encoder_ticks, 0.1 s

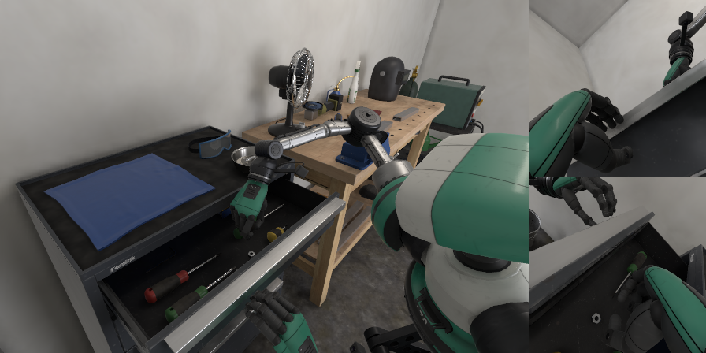R joints 8 114 20 115 134 -54 -36, 495 -243 901, 0 -1 -100, 51 86 -1, 10, tips 18 29 106, 18 65 108, 7 44 70, -10 41 61, -22 41 55. L joints 91 52 -106 132 -77 -58 131, 485 -35 892, 71 -69 -17, -12 12 -99, 36, tips 15 -22 125, 21 -72 125, 4 -72 126, -13 -73 122, -27 -75 109. Torso joints 97. Camera 523 317 1398, -8 -86 -50, -100 7 4
2135,3345,2270,3357,3578,1430,1637,10,18,29,106,18,65,108,7,44,70,-10,41,61,-22,41,55,3083,2639,839,3546,1175,1393,3541,36,15,-22,125,21,-72,125,4,-72,126,-13,-73,122,-27,-75,109,97

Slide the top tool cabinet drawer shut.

2155,3374,2312,3315,3627,1370,1643,10,18,29,106,17,65,108,7,43,73,-10,41,63,-21,39,58,3081,2637,838,3543,1173,1392,3543,35,15,-22,125,21,-73,125,4,-72,126,-12,-73,122,-28,-76,109,98
